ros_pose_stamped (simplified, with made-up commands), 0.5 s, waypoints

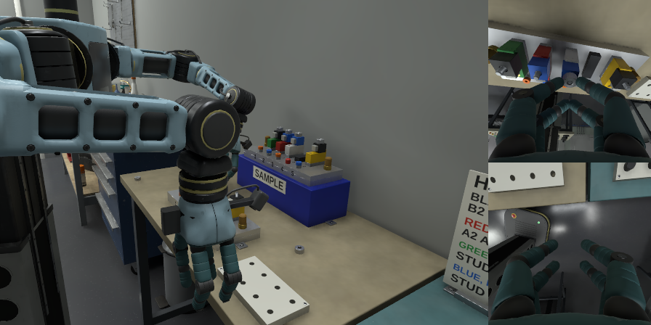R 297 -403 991, 0 0 -100, 28 -96 0, 32, tips 19 -24 131, 19 24 131, -19 24 131, -19 -24 131. L 374 81 969, -32 -19 -93, 49 -87 0, 15, tips 19 16 130, 19 -16 130, -19 -6 128, -19 6 128. Base. Camera 264 -788 1288, 20 93 -30, 98 -21 2
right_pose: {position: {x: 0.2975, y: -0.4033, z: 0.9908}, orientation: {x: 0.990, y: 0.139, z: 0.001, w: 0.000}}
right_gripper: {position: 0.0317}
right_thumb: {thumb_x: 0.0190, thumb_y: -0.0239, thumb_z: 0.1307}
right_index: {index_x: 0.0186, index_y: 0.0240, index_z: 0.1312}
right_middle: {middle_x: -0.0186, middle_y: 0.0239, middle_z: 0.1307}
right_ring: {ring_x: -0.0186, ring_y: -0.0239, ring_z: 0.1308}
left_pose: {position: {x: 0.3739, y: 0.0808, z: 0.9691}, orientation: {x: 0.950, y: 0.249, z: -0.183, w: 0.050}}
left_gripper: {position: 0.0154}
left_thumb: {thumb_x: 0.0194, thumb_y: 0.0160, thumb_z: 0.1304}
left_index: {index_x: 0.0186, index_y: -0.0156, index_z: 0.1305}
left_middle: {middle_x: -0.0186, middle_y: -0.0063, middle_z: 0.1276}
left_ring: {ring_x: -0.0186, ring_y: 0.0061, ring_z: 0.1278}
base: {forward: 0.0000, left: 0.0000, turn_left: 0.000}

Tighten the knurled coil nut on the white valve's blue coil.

right_pose: {position: {x: 0.2966, y: -0.4044, z: 0.9904}, orientation: {x: 0.990, y: 0.139, z: 0.001, w: 0.000}}
right_gripper: {position: 0.0314}
right_thumb: {thumb_x: 0.0190, thumb_y: -0.0240, thumb_z: 0.1306}
right_index: {index_x: 0.0186, index_y: 0.0236, index_z: 0.1311}
right_middle: {middle_x: -0.0186, middle_y: 0.0235, middle_z: 0.1306}
right_ring: {ring_x: -0.0186, ring_y: -0.0240, ring_z: 0.1308}
left_pose: {position: {x: 0.3737, y: 0.0969, z: 0.9699}, orientation: {x: 0.907, y: -0.375, z: -0.175, w: -0.073}}
left_gripper: {position: 0.0004}
left_thumb: {thumb_x: 0.0190, thumb_y: 0.0068, thumb_z: 0.1274}
left_index: {index_x: 0.0186, index_y: -0.0017, index_z: 0.1252}
left_middle: {middle_x: -0.0186, middle_y: -0.0018, middle_z: 0.1250}
left_ring: {ring_x: -0.0186, ring_y: 0.0015, ring_z: 0.1248}
